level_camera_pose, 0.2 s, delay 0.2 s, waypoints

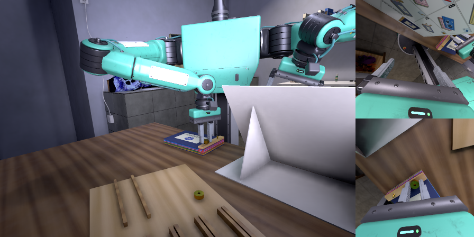R 91 257 717, 0 100 -1, -93 0 -36, 24. L 338 107 625, -12 89 45, -84 -33 43, 110. Base. Camera 312, -2 23 97, 100 7 0
R523564429500600499407500464024 L585527406488589545416467543110 B500500500

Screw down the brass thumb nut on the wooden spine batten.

R523564429500600499408500540016 L584527406488589543415468543110
